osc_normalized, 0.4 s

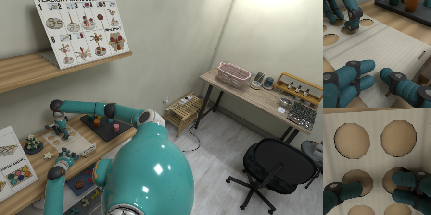R 565 -349 806, 0 0 -100, 88 -47 0, 33, tips 0 -25 130, 12 25 130, -12 25 130. L 442 -223 824, 22 -85 -48, -97 -25 -2, 6, tips 0 12 145, 12 -11 147, -12 -10 146. Base. Camera -23 463 1807, 2 -80 -60, -97 -16 17

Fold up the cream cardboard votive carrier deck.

[0.003, -0.002, -0.009, 0.000, 0.000, 0.000, 0.63, 0.000, 0.030, 0.000, 0.000, -0.033, -0.003, 0.000, -0.033, -0.003, 0.000, 0.000, 0.000, 0.000, 0.000, 0.000, 0.86, 0.000, 0.000, 0.000, 0.000, 0.000, 0.000, 0.000, 0.000, 0.000, 0.000, 0.000, 0.000]
